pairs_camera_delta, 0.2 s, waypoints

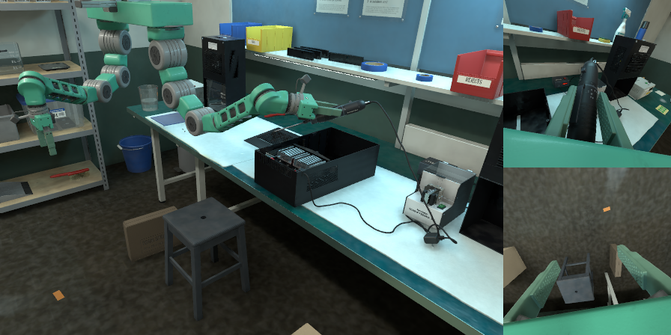R -788 -78 1407, -1 90 44, -69 -33 65, 104. L 281 -183 1168, 98 12 13, 5 49 -87, 35. Base. Camera 1454, 1 -90 -44

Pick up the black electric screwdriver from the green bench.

R: position x=+1 y=+0 z=+0 | L: position x=+0 y=-2 z=-1 rotation rx=+0.0 ry=+0.1 rz=-0.5 grip=-9 | base forward=+0 left=+0 turn_left=+0.0
